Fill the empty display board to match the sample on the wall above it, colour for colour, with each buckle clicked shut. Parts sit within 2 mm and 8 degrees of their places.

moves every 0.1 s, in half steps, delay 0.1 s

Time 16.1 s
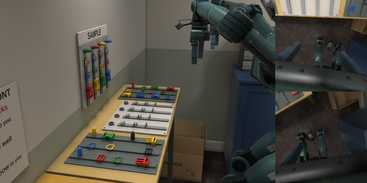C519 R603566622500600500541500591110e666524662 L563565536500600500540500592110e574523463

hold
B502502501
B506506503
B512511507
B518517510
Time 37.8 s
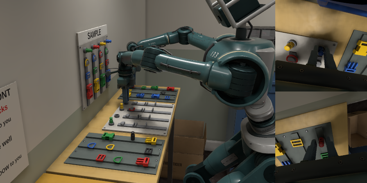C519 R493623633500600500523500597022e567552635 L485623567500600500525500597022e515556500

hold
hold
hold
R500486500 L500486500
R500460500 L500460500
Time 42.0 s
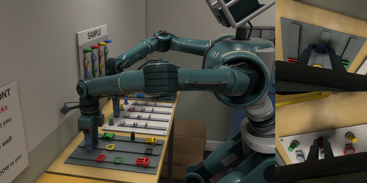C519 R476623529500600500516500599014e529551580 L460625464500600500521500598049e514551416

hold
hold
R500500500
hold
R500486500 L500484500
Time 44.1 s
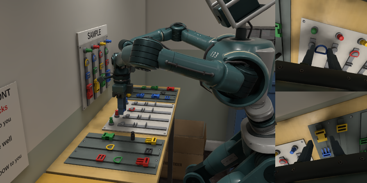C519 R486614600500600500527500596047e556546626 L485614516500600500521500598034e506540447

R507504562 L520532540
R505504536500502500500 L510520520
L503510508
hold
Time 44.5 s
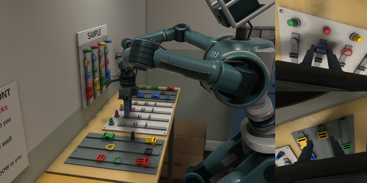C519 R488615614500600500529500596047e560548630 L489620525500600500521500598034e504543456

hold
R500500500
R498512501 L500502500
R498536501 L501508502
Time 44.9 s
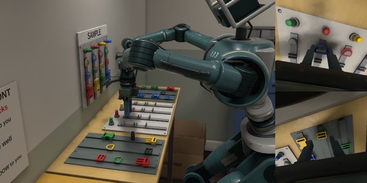C519 R488615615500600500529500596047e561548630 L489621525500600500521500598034e504543456

R498550501 L501512502500498500500
R498546501 L500514500
R500532500500498500500 L500514500
R500520500 L500514500
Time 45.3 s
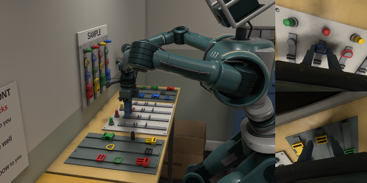C519 R487623615500600500529500596047e559551630 L489623525500600500520500598034e504544456

R500510500 L500510500
hold
hold
R500500500500500500474 L500500500500500500513
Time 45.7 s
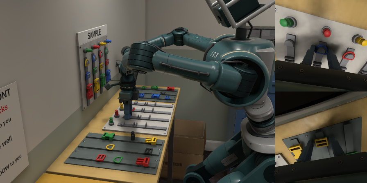C519 R487626615500600500529500596047e559553630 L489625525500600500520500598034e504545456

hold
hold
hold
R500496500 L500496500
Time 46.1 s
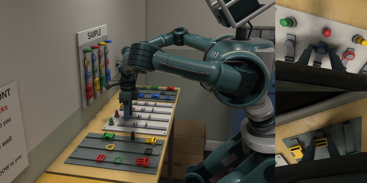C519 R487626615500600500528500596032e559553630 L489625525500600500520500598047e504545456

R500472500 L500474500
R502448496 L499450498
R507444480e506468498 L497448482
R512458456 L493460460
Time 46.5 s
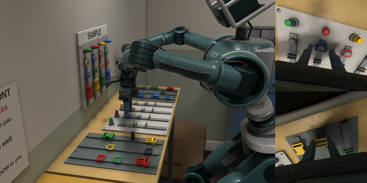C519 R487621615500600500529500596032e560550630 L489620525500600500520500598047e504543456

R517474427502498499500 L488478434
R525486406 L483486418e515490426
R527496397500496500500 L480496407e518494421
R526500395 L480498407
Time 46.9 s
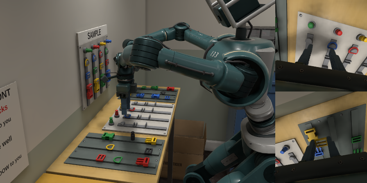C519 R491615601500600501528499596032e559545629 L487614513500600500520500598047e507540444

R526500395 L482500406499502498500
R528500394499498498500e470482467 L482500406
R527500397499496498500 L483500408
R526500395500496500500 L481500409
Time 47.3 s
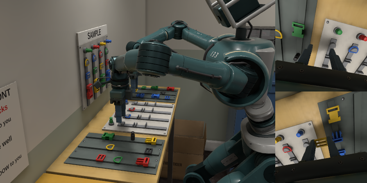C519 R496614579500600500526500597032e554542623 L483614494500600500521500598047e511541427

R528502394 L480500407
R527504397500498500500 L480500407e539508438
R525516406 L482502413
R521528419499498498500e464502449 L485502421498500501500
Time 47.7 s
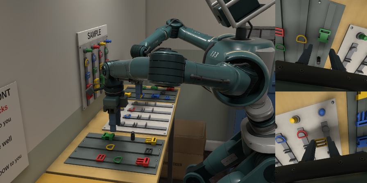C519 R502615557500600501524499597032e546540614 L479614474501600500521500598047e519543413

R515532441e473506460 L489504438
R509528463498498501500 L491504459
R504518485 L496502481
hold
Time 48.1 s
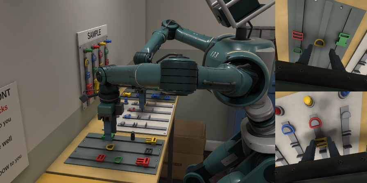C519 R505621543500600501523499597032e540541605 L477614461500600500521500598047e524546405

hold
hold
hold
R500504500 L498524501
R497510500 L498546501
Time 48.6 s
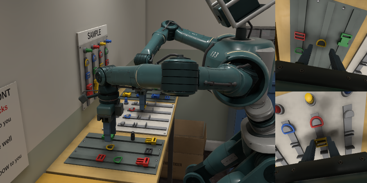C519 R505621543500600500523500597032e540541605 L476614460500600500521500598047e524546405

R497514500 L500552500500502500500
R499514498 L500540500
R500514500 L503526500
R500514500 L500516500
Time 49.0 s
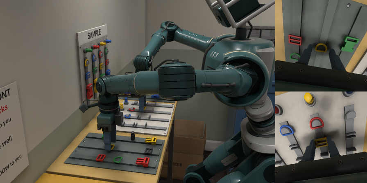C519 R505624543500600500523500597032e539543604 L476623461500600500522500598047e523549406

hold
hold
hold
R500502500500500500513 L500500500500500500476
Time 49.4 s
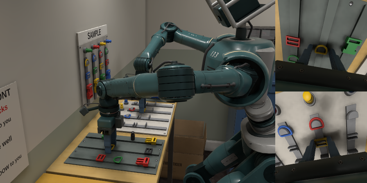C519 R505625543500600500523500597032e539544604 L476626461500600500522500598047e522550406

hold
hold
hold
hold
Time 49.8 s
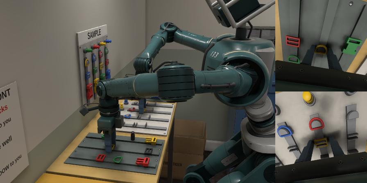C519 R505626543500600500523500597045e539544604 L476626461500600500522500598035e522550406

hold
R500486500 L500484500
R500460500 L500458500
R507446510 L503446510e506478501
R520452527 L506452528e495474514
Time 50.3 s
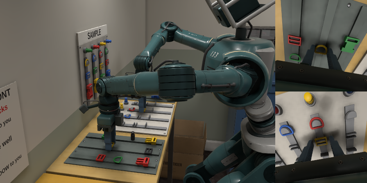C519 R505622543500600500523500597045e540542605 L476622461500600500522500598034e523549405

R537468549500500500503 L509466556e482476529
R553484570 L515480579e469478546
R563494580 L517492592e463480558
R567498585 L519498598e461484565
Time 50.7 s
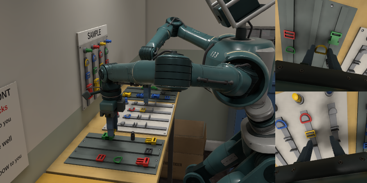C519 R512615552499600500523500597048e548538615 L478614471500600500522500598034e520544411

R567500585 L518500597e463486568
R565500583 L518502597e466490571
R564502582 L517510592e469496571
R561502577 L517526582e471508564
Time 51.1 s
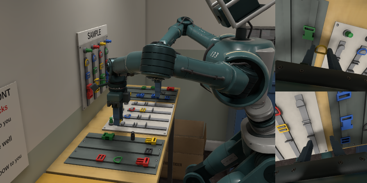C519 R526614570499600500523500597048e566539631 L482614491500600499522501598034e512541426

R551502564 L513534563e479508551
R535504546 L509532541
R520504527 L502520523503498500500
hold
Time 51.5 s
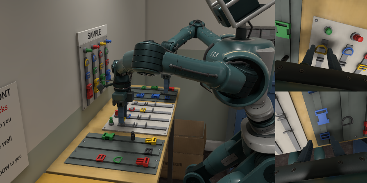C519 R537615583499600500523501597048e583544640 L485620505500600499522501598034e507542438

hold
hold
R500524503 L501506502
R502546506 L501512504
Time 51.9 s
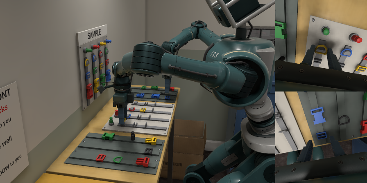C519 R538615585500600500523500597048e585545641 L485621506500600500521500598034e507543438

R502550506 L501514504
R501538502 L500512500
R500524500500498500500 L500514500
R500516500e496518501 L500518500
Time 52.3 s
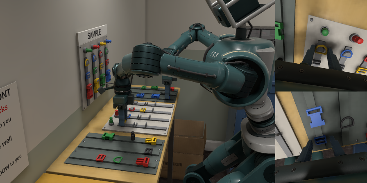C519 R538624586500600500523500597048e584549642 L485623507500600500521500598034e506544439

hold
hold
hold
R499500498500500500473 L502516499500500497513
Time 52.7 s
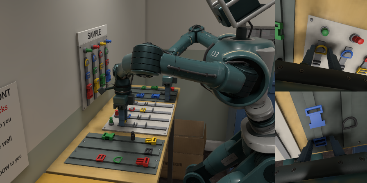C519 R538626586500600500522500598048e583551642 L485623507499600500521500598034e506544439

hold
hold
L497498500501500502500
hold
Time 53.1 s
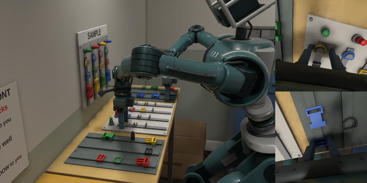C519 R538626585500600500522500598033e583551642 L485625507501600500521500598047e506545440

hold
R498486501 L500484500
R498460501 L500460500
R494446489 L501448492
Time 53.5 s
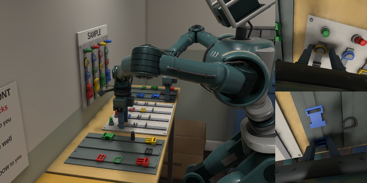C519 R538625585500600500522500598032e583550642 L485624506500600500521500598047e506544439

R487450470 L502456476
R472466443 L499472456500502500500
R457482417e405458447 L499482436
R450494400 L498490421e529496436
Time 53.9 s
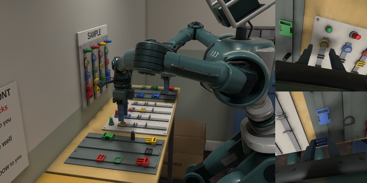C519 R535615580500600500522500598032e578545639 L485615502500600500522500598047e509541433

R449498396500502500500 L497496417500502500500
R449500396 L499498418
R446500395 L500500417497502500500
R446500395e421494409 L500502417497502500500
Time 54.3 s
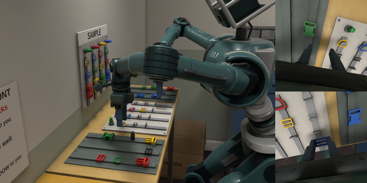C519 R524614558500600501523499597032e556539623 L485614485500600501523499597047e515541419

R447502397e431496405 L500500420
R447502397 L500498420500502500500
R446500395 L500500417
R446500395 L500502417500502500500
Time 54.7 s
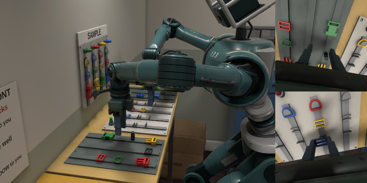C519 R513615536501600501523499597032e540539603 L485613468500600500524500597047e524545406

R447502397 L499500418500504500500e548518454
R449510403 L498500421
R454522412 L499502426
R463530431 L501504439e534528472
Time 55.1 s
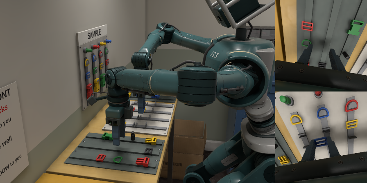C519 R502615515501600501523499597032e531543582 L485614451500600501526499596047e534549395

R473532455 L500504457497502500500e523524480
R485524476 L501502474
R492512493
R497504500 L499500498
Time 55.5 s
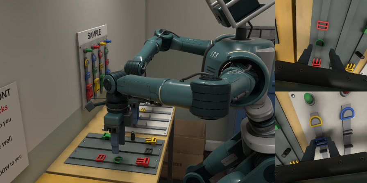C519 R497621504500600500522499597032e529549569 L485614441500600500527500596047e539554391

hold
hold
R500506500 L499524498
R501510502 L497546500500502500500
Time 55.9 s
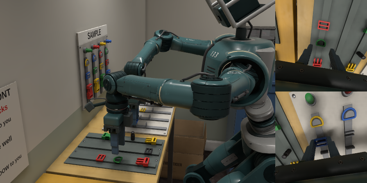C519 R496621504500600500523500597032e529549569 L485615441500600500527500596047e539554391

R498514501 L499552498
R498514501 L500540500500502500500
R500514500 L500526500
R500514500 L500516500
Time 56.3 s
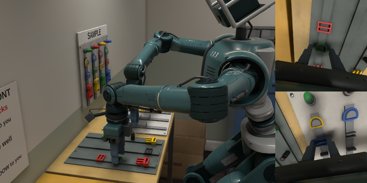C519 R496624504500600500523500597032e529550569 L484623441500600499528500596047e538556391

R498510501
L500502500
R498502501500500500513 L500500500500500500476
hold
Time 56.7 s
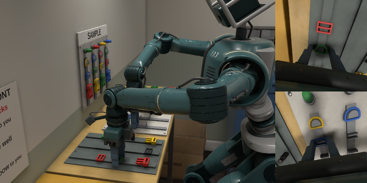C519 R496625504500600500523500597032e528551569 L484626441500600500528500596047e538556391

hold
hold
R500496500 L500496500
R500472500 L500472500
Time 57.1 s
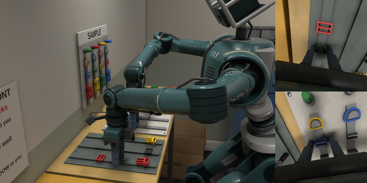C519 R496626504500600500523500597045e528552569 L484626441500600499529500596034e538556391

R502450503e506466505 L500450503
R510446520 L501444522
R518460544500500500503 L505456546
R527476575 L507472580500498500500e460468533
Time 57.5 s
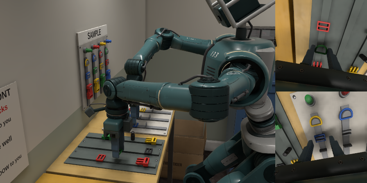C519 R497618505500600500522500597045e529546571 L484618442500600500528500596034e538555391

R537488595 L511488602e445464549
R541496604 L512496612e439466559
R542500606 L513500613502498499500e436472568
R541500604 L513500613e439476571
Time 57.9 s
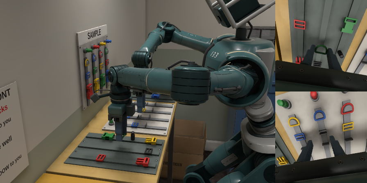C519 R504614523500600500523500597048e534541590 L486614461500600499528501596034e528548401

R541500604 L513500613e442478579
R541500607 L514500615503498500500e445482587
R541502607 L513500613e452482589
R541500604 L513500613
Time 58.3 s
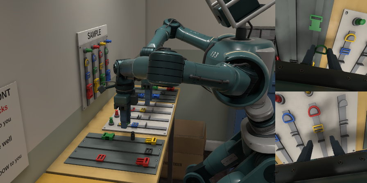C519 R513614545500600500523500597048e544539610 L489614485500600500526500597034e516543417

R541500604 L513500613500498500500
R541500604 L513500613
R541500604e593512570 L512500612500498500500
R541500604e599516565 L513500613
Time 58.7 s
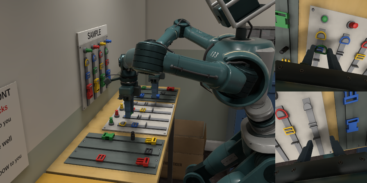C519 R521614567500600500523500597048e561542629 L492614509500600499525501597034e507541438

R540500603e605522559 L514500612503498500500
R540500603 L512500612503498500500
R540500603 L512500612
R541500604 L513500613500498500500e512510609
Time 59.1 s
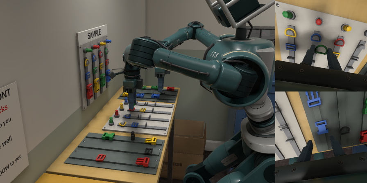C519 R530614589500600500523500597048e583547641 L494614532500600500523500597034e505542460

R541500604 L512504612e520512610
R538500597 L510516600501498502500
R532502589 L509530586
R525502569 L506534561
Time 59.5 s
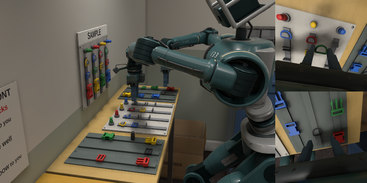C519 R539614610500600500523500597048e605556646 L497615555501600499522500598034e508546483

R516504548 L502530539
R507502522 L499518516
R502500506500500500500 L498506504
hold
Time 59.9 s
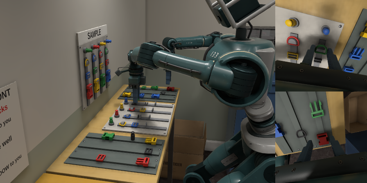C519 R543615620500600500523500597048e614561646 L498621564500600500522500598034e511551492

R500500500 L500500500
L500500500500498500500
hold
R500512500 L500502500
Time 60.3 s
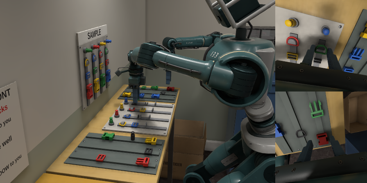C519 R543615621500600500522500597048e614562646 L498621564500600500521500598034e511551492

R500534503 L500508500
R501546504 L500514500
R500542503 L500514500
R500530500 L500512500
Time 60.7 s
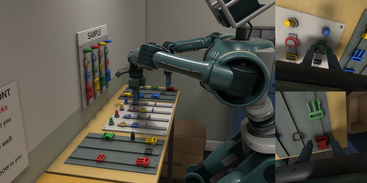C519 R543622621500600500522500597048e614562646 L498623564500600500521500598034e511552492

R500518500 L500512500
R500510500 L500510500
L502506499
hold
